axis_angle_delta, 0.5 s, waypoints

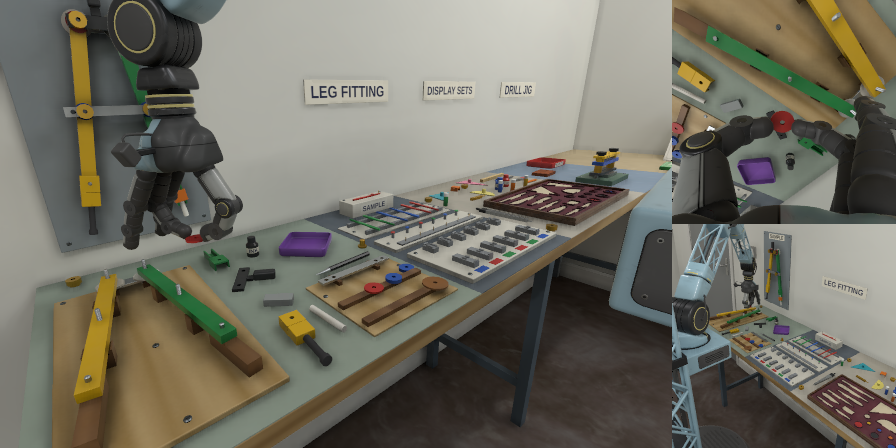R 657 361 114, -1 0 -100, 88 48 -1, 22, tips 0 -25 158, 30 99 175, 0 19 160, -30 98 175. Camera 140 532 297, 71 -63 -33, -67 -74 -4

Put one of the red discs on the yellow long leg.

position: 12.8 10.8 -1.5; rotation: 0.02 -0.03 1.00 17.1; gripper: 0.7; thumb: 0.0 0.6 -0.3; index: 0.0 0.0 0.0; middle: 0.0 -0.8 -0.3; ring: 0.0 0.0 0.0
